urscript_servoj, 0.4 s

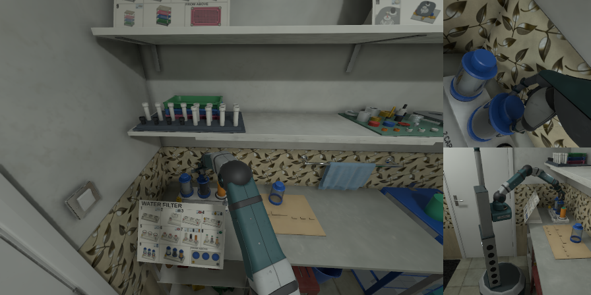R joints -4 47 73 22 0, 769 70 198, 0 0 -100, 100 8 0, 23, tips -1 20 124, 29 72 126, 7 45 70. Torso joints 731. Base. Camera 27 149 847, 83 -23 -50, -27 -96 0
servoj([-0.0772, 0.8274, 1.2823, 0.3848, -0.0022])
rq_move(194)
set_thumb([-0.001, 0.020, 0.124])
set_index([0.029, 0.072, 0.126])
set_middle([0.007, 0.045, 0.070])
set_torso([0.731])
set_base([0.000, 0.000, 0.0000])

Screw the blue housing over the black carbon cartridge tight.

servoj([-0.0769, 0.8272, 1.2836, 0.3849, -0.0017])
rq_move(220)
set_thumb([0.016, 0.027, 0.124])
set_index([0.015, 0.065, 0.124])
set_base([0.000, 0.000, -0.0002])
